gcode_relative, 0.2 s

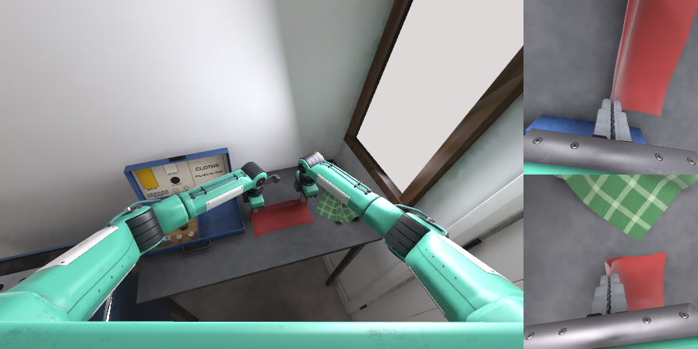R 670 -173 49, 0 0 -100, -96 -28 0, 2. L 619 28 49, -1 -1 -100, -96 -26 1, 3. Base. Head 0 49. Camera 134 -1 829, 65 0 -76, 0 -100 0

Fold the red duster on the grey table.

T1 G91 G1 X22.4 Y6.4 Z-18.9 A0.0 B0.0 C0.0 S5.2
T2 G91 G1 X23.3 Y5.8 Z-19.3 A0.0 B0.0 C0.0 S5.1
